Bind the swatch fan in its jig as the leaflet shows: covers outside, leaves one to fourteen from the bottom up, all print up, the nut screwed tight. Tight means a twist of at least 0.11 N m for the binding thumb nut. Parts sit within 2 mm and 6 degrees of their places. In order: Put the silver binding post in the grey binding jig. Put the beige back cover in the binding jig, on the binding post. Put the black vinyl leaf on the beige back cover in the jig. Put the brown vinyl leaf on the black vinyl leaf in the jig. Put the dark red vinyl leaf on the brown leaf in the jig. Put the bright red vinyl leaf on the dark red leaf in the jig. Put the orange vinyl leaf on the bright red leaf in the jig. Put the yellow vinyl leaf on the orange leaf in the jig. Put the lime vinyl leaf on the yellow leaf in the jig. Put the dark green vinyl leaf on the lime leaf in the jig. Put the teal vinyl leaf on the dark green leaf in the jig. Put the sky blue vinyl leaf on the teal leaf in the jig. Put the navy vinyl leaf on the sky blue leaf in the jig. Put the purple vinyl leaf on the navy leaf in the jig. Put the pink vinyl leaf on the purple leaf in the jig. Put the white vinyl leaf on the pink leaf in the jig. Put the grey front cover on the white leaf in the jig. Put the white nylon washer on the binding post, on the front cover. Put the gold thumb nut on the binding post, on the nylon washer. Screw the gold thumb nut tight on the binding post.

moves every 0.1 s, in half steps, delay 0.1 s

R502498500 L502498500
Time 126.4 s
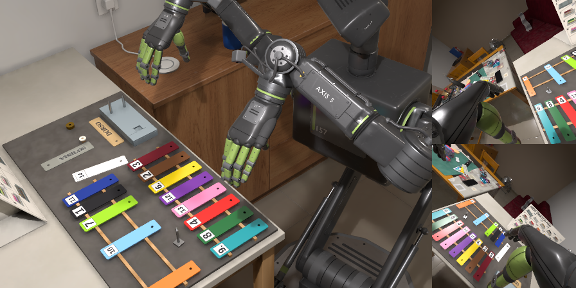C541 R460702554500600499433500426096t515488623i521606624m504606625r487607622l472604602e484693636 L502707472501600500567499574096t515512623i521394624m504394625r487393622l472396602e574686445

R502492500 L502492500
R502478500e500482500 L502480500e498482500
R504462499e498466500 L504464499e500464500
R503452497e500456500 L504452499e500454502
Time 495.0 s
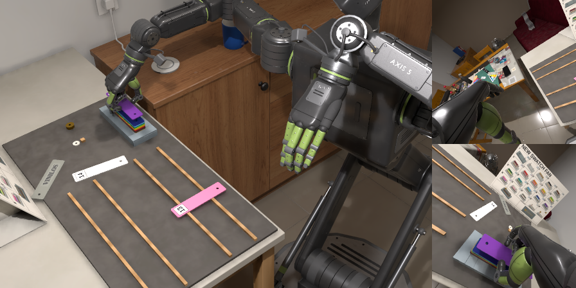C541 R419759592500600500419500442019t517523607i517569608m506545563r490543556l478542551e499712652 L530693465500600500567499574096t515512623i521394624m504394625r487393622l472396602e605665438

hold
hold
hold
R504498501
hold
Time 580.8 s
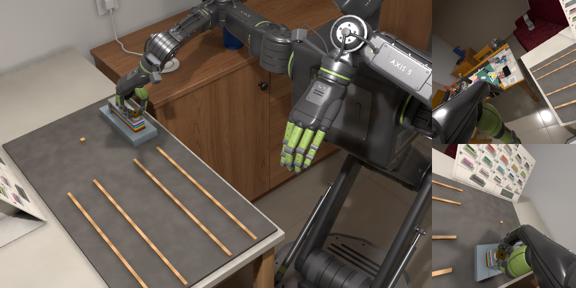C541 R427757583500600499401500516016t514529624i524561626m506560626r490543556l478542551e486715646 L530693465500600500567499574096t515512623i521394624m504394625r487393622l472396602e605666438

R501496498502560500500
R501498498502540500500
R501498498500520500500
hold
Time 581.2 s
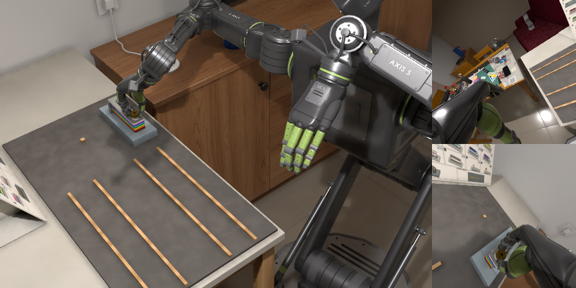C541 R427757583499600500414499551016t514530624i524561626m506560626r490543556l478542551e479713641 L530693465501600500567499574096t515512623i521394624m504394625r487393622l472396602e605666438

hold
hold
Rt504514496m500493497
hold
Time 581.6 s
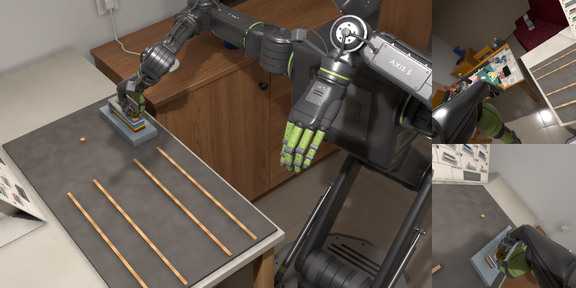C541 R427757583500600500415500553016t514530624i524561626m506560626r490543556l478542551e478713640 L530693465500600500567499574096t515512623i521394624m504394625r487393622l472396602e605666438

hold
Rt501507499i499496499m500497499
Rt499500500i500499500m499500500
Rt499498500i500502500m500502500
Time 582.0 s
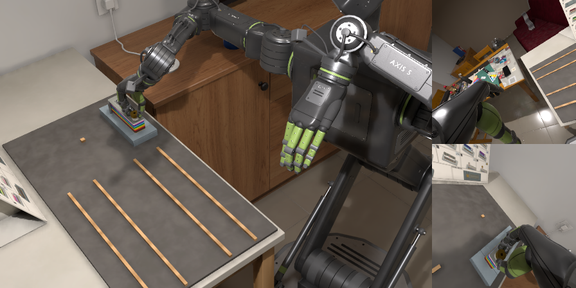C541 R427757583500600500415500553018t515528624i524562626m506560626r490543556l478542551e478713640 L530693465500600500567499574096t515512623i521394624m504394625r487393622l472396602e605666438

Rt499496500i500504500m500504500
Rt500491499i500511499m500513499r500499502l500499501
Rt501492500m500513499r500498504l501497503
Rt501497500i500506499m500508499r500499503l500499504
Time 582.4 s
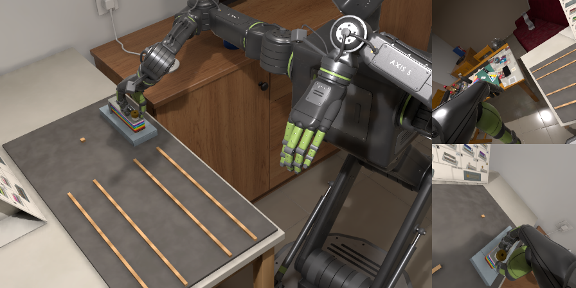C541 R427757583500600500415500553031t514523624i524569626m506569625r490542557l478542551e478713640 L530693465500600500567499574096t515512623i521394624m504394625r487393622l472396602e605666438

Ri500501500m500501500r500499506l500499503
Rl501499506
Rr500499505
R502498500500494500500r500500502
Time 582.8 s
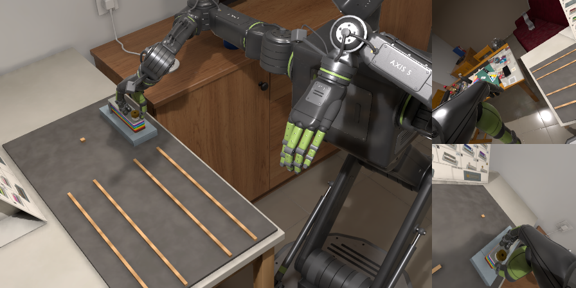C541 R427757583500600500415500553036t515521624i524572625m506572625r490540564l479539558e478713640 L530693465500600500567499574096t515512623i521394624m504394625r487393622l472396602e605666438

R502498500502484500500r500500502
R502498500500466500500
R502498500500446498500e545514530
R504498499500428498500
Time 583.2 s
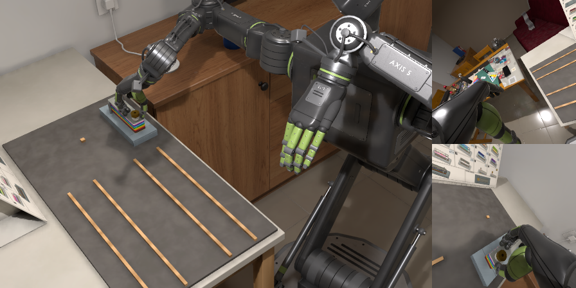C541 R427757583500600500407500536036t515521624i524572625m506572625r490540566l479539559e481713642 L530693465501600500567499574096t515512623i521394624m504394625r487393622l472396602e605666438

R504498499500414500500
R502498501500406500500e566520533
R502498501500404498500
R502500500498406499500e530490513
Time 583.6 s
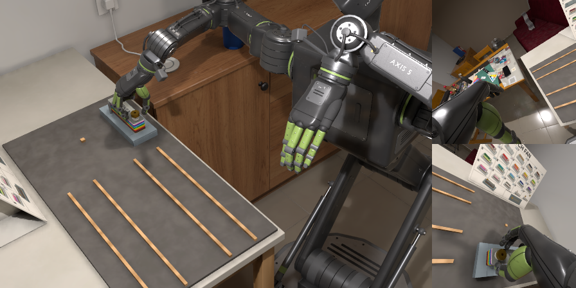C541 R427757583501600501407501464036t515521624i524572625m506572625r490540566l479539559e496717651 L530693466500600500567499574096t515512623i521394624m504394625r487393622l472396602e605665438

R500500500498408499500
R500498498498410500500
R500496498498408500500e472510486
R501498498500408498500
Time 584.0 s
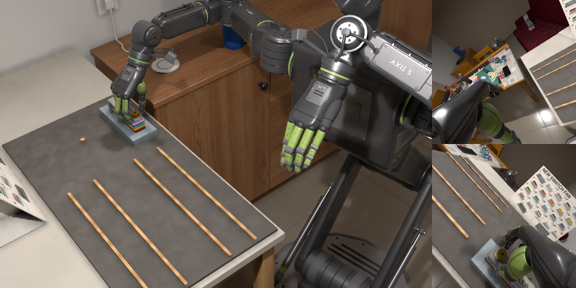C541 R427757583500600500451500413036t515521624i524572625m506572625r490540566l479539559e495716650 L530693465500600500567499574096t515512623i521394624m504394625r487393622l472396602e605666438

R501498498500404498500
R501498498500404498500
R502498500500414500500
R502498500500428500500
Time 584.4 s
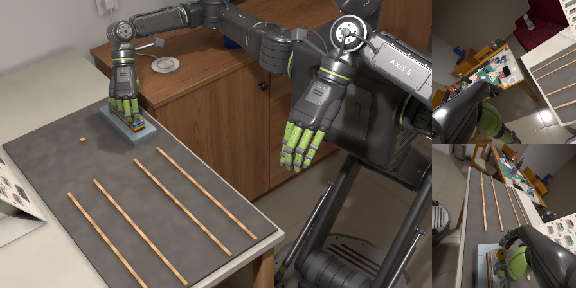C541 R427757583500600500517500401036t515521624i524572625m506572625r490540566l479539559e482715643 L530693465500600500567499574096t515512623i521394624m504394625r487393622l472396602e605666438

R502498500500448500500
R502498500500468500500
R502498500502486500500
hold
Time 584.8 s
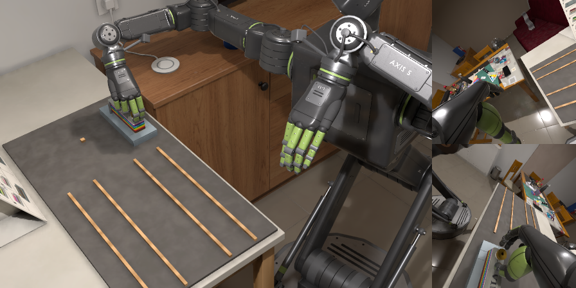C541 R427757583500600500543500410036t515521624i524572625m506572625r490540566l479539559e477713639 L530693465500600500567499574096t515512623i521394624m504394625r487393622l472396602e605666438

hold
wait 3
Rt500511500i500489500m500489500
Rt501507499i500496499m500497499
Rt500503500i500496500m500497500
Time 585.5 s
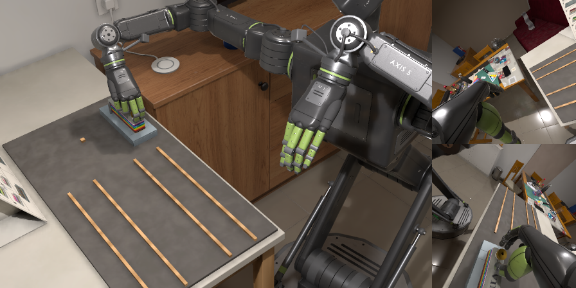C541 R427757583500600500543500410026t515526624i524567626m506567625r490540566l479539559e477713639 L530693465500600500567499574096t515512623i521394624m504394625r487393622l472396602e605666438

Rt500503500i500496500m500495500
Rt500502501i500497501m500496501
Rt500503500i500495500m500495500
Rt500503499m500498499
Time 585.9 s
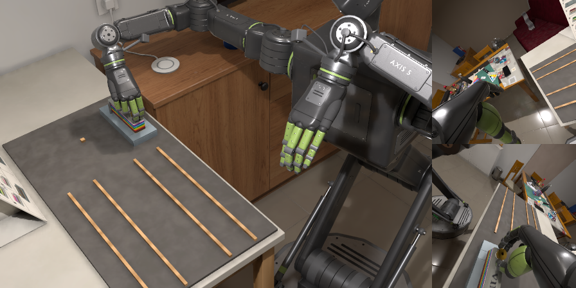C541 R427757583500600500543500410020t515529625i524563626m506564626r490540566l479539559e477713639 L530693465500600500567499574096t515512623i521394624m504394625r487393622l472396602e605666438

Rt501513496i499493497m500494497r500500498l500501498
Rt502521493i498490496m500490496r500500497l500500497
Rm500491496
R502496500500506500500i498490497m500491496r500500497l501500497
R502496500500516500500r500500497e513508509
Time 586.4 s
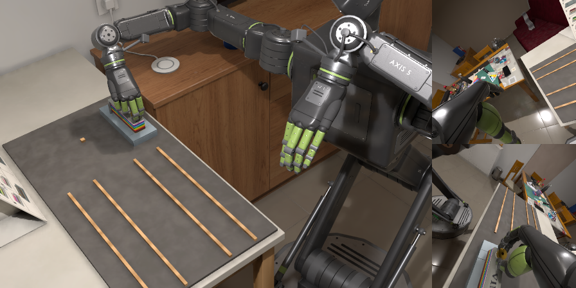C541 R427757583500600500542500409016t515531624i524562625m506562625r490540563l479539556e477713639 L530693465501600500567499574096t515512623i521394624m504394625r487393622l472396602e605666438

R502498500500534502500l501501498
R502498500500554502500t502518494r500500497l500500498
R502498500500572502500i498491497m499492497l500500498e552518534
R502498500499588502500t502517494r500501497l500500498
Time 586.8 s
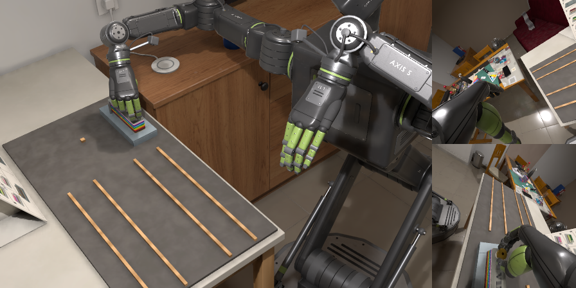C541 R427757583500600501505501400016t515531624i524562625m506562625r490540559l479539553e485716645 L530693465501600500567499574096t515512623i521394624m504394625r487393622l472396602e605665438

R502498500499594502500t502516495l500501498
R502498500500594502500i499491497
R501498498500592502500r499501499l500501499e543490522
R501498498499588502500
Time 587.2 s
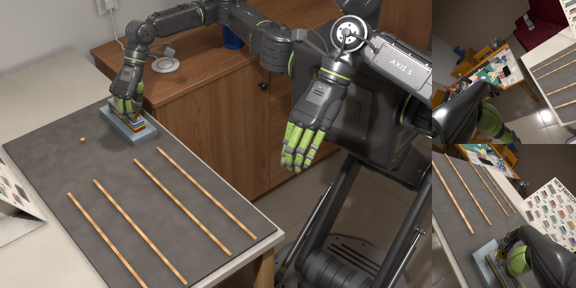C541 R427757583500600501439501421015t515531624i524562625m505562625r490541557l479541552e497715651 L530693465500600500567499574096t515512623i521394624m504394625r487393622l472396602e605666438

R500498498499586502500m501493497r500501499l500501499e514496507
R500498498500588500500t502515495r500501499e491500496
R500496498500590500500i498492498
R500496498500592502500m500494498e456496480
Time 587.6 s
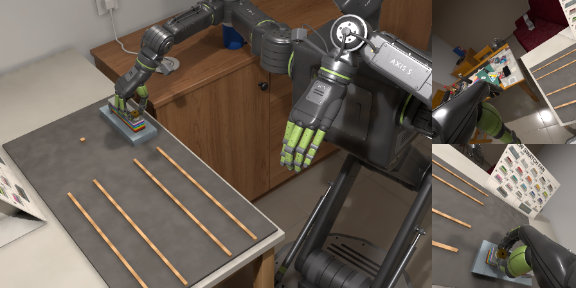C541 R427757583501600500403501475016t515531624i524562625m507562625r490542556l478541551e496714651 L530693465501600500567499574096t515512623i521394624m504394625r487393622l472396602e605666438

R499496496500594502500
R500496498500590502500
R500496498500578502500t503514496
R501496498502556500500t503513496i498492497
